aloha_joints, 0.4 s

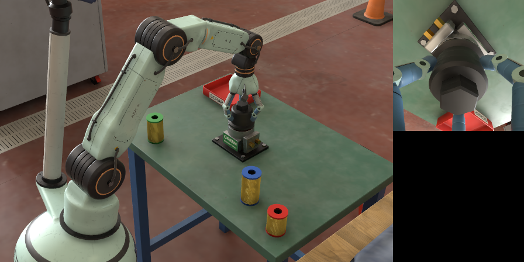R joints -16 20 86 -3 64 -104, 494 139 126, 0 0 -100, -51 86 0, 63, tips 0 -40 146, 34 19 146, -34 20 146. Torso joints 166. Base. Camera -329 -1141 1131, 37 73 -58, 89 -46 0
[-0.277, 0.346, 1.492, -0.053, 1.117, -1.807, 0.44, 0.000, -0.040, 0.146, 0.034, 0.019, 0.146, -0.034, 0.020, 0.146, 0.166, 0.000, 0.000, 0.000]

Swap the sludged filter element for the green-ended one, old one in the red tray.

[-0.279, 0.348, 1.486, -0.056, 1.124, -2.699, 0.34, 0.000, -0.034, 0.145, 0.027, 0.015, 0.145, -0.027, 0.016, 0.145, 0.166, 0.000, 0.000, 0.000]
